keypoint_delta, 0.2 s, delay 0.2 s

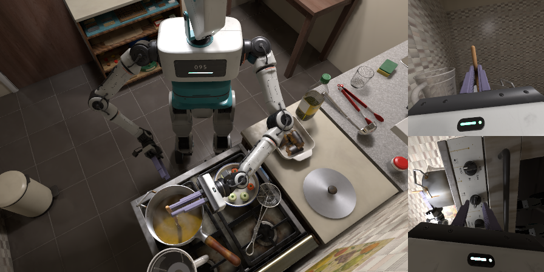R -203 1184 425, 50 0 -86, 25 96 15, 40. L -111 848 185, -88 -15 -45, -46 0 89, 11. Base. Camera 1978, -1 88 48, 100 1 0

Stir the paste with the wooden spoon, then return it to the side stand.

R500500500 L494500527499499509486499527 B500500500
